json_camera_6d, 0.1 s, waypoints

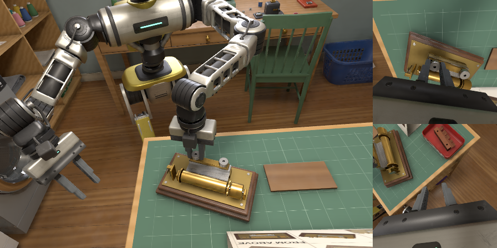R -228 144 534, 52 75 41, -48 65 -59, 35. L 27 84 652, 10 71 70, 96 11 -25, 23. Base. Camera 1413, -10 -71 -70
{"right": {"position": [-0.228, 0.144, 0.534], "rotation": [0.708, -0.113, -0.697, -0.478, 0.650, -0.591], "gripper": 0.035}, "left": {"position": [0.027, 0.084, 0.652], "rotation": [0.256, -0.696, 0.671, 0.962, 0.112, -0.251], "gripper": 0.023}, "base": [0.000, 0.000, 0.000]}

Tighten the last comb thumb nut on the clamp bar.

{"right": {"position": [-0.227, 0.144, 0.533], "rotation": [0.708, -0.117, -0.697, -0.476, 0.650, -0.592], "gripper": 0.035}, "left": {"position": [0.028, 0.084, 0.652], "rotation": [0.431, -0.662, 0.613, 0.897, 0.240, -0.372], "gripper": 0.013}, "base": [0.000, 0.000, 0.000]}
